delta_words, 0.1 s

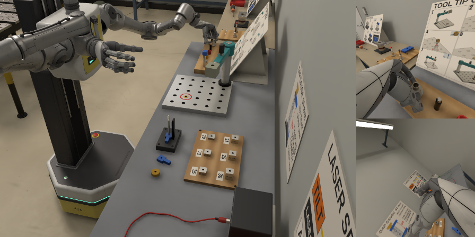R -134 433 919, 99 3 -11, -11 -8 -99, 104, tips 9 -10 133, 25 112 135, 7 113 135, -11 113 131. L 197 730 1689, 32 86 -40, -78 0 -63, 11, tips 16 -29 122, 19 -65 123, 7 -47 76, -11 -43 68. Base. Camera 1621, 0 60 80, 100 0 0

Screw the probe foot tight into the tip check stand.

R right 0 tipaway 0 L up 2 close 11t501483496i503516493m500500498r500500498
